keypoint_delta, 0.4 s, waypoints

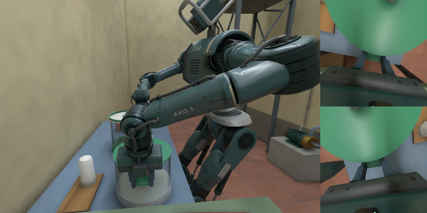R -76 313 615, 4 97 -26, -100 1 -9, 40. L -56 314 380, -1 97 25, 100 -1 8, 40. Base. Camera 441, 0 23 97, 100 2 0

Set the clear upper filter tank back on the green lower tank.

R499417500491501500510501502 L499417499460501497539500504 B500500500
